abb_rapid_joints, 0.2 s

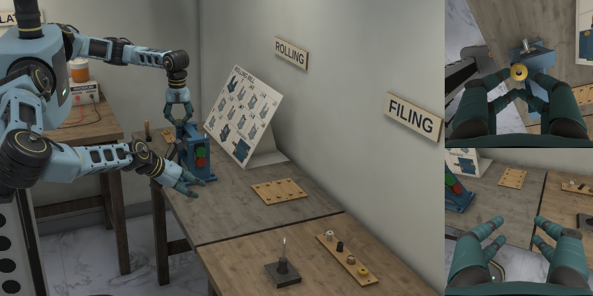R joints 24 82 -56 130 28 -28 135, 461 -219 977, 66 38 -64, 50 -87 0, 47, tips 19 -31 131, 19 32 131, -19 31 131, -19 -31 131. L joints 57 50 -64 108 -110 96 49, 452 203 986, 0 0 -100, 100 -7 0, 21, tips 18 18 131, 19 -19 131, -19 -6 127, -19 5 126. Torso joints 789. Base. Camera 386 -1447 1681, 12 89 -44, 99 -13 0
T_ROB_R: MoveAbsJ [24.5,81.8,-56.4,130.2,27.8,-27.8,134.9], vmax, fine, tool0;
T_ROB_R: g_MoveTo 46.9;
T_ROB_R: Set_thumb [18.6,-31.4,130.8];
T_ROB_R: Set_index [18.6,31.7,130.8];
T_ROB_R: Set_middle [-18.6,30.6,131.1];
T_ROB_R: Set_ring [-18.6,-30.8,130.9];
T_ROB_L: MoveAbsJ [57.4,49.6,-63.7,108.1,-109.8,96.4,48.6], vmax, fine, tool0;
T_ROB_L: g_MoveTo 20.8;
T_ROB_L: Set_thumb [18.3,18.3,130.7];
T_ROB_L: Set_index [18.6,-18.8,130.6];
T_ROB_L: Set_middle [-18.6,-6.0,126.6];
T_ROB_L: Set_ring [-18.6,5.2,126.4];
Set_torso [789.4];
Set_base [0.0,0.0,0.0];

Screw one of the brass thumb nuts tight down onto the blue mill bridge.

T_ROB_R: MoveAbsJ [24.6,81.5,-56.4,130.2,27.9,-28.1,134.8], vmax, fine, tool0;
T_ROB_R: g_MoveTo 46.8;
T_ROB_R: Set_thumb [18.7,-31.9,130.8];
T_ROB_R: Set_middle [-18.6,30.9,131.1];
T_ROB_R: Set_ring [-18.6,-31.0,130.9];
T_ROB_L: MoveAbsJ [58.5,53.3,-66.4,111.4,-108.2,94.0,10.6], vmax, fine, tool0;
T_ROB_L: g_MoveTo 5.8;
T_ROB_L: Set_thumb [18.5,1.5,124.3];
T_ROB_L: Set_index [18.6,8.5,117.9];
T_ROB_L: Set_middle [-18.6,5.6,119.8];
T_ROB_L: Set_ring [-18.6,-6.2,120.5];
